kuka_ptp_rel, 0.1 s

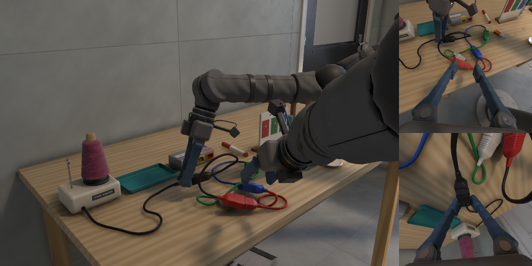R joints 58 -2 -51 50 75 -89 30, 679 69 813, 18 32 -93, -57 80 17, 25. L joints 86 62 -119 133 26 -36 -116, 465 126 887, 53 -56 -64, -78 -61 -12, 42. Camera 291 784 1218, 41 -85 -32, -90 -43 -2

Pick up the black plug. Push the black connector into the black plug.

R: PTP_REL {A1 -0.65, A2 0.63, A3 -0.42, A4 0.36, A5 -1.22, A6 2.36, A7 -3.62}
R: GRIP(0.0)
L: PTP_REL {A1 1.77, A2 -0.83, A3 -0.76, A4 0.01, A5 3.24, A6 -1.57, A7 -0.62}
